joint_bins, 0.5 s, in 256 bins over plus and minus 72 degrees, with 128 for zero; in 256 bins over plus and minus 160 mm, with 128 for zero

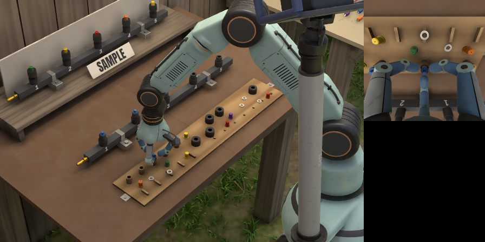R joints -25 31 105 -6 36 -30, 421 211 836, 0 0 -100, 50 87 0, 24, tips 0 -20 132, 17 10 132, -17 10 132. Torso joints 236. Base. Camera -495 1148 2109, 49 -57 -65, -75 -66 2

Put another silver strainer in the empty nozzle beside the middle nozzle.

128 128 128 128 128 128 17 128 134 128 123 125 128 134 126 128 128 128 128 128
